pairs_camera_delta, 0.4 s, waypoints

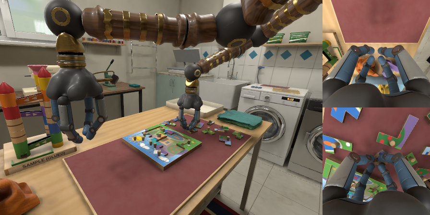R 146 97 848, -3 95 30, 57 27 -78, 22, tips 0 -21 178, 21 0 179, 0 21 179, -20 0 179. L -222 73 437, -3 95 30, 100 3 0, 22, tips 0 20 179, 21 0 179, 0 -21 179, -21 0 179. Camera 388, 3 -95 -30

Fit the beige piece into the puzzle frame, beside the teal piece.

R: position x=-1 y=+2 z=+1 rotation rx=+0.1 ry=-0.1 rz=+0.0 grip=-6 thumb thumb_x=+0 thumb_y=+4 thumb_z=+0 index index_x=-5 index_y=+0 index_z=+0 middle middle_x=+0 middle_y=-6 middle_z=+0 ring ring_x=+5 ring_y=+0 ring_z=+0 | L: position x=+1 y=+0 z=+0 grip=-1 thumb thumb_x=+0 thumb_y=+0 thumb_z=+0 index index_x=+1 index_y=+0 index_z=+0 middle middle_x=+0 middle_y=+0 middle_z=+0 ring ring_x=+0 ring_y=+0 ring_z=+0
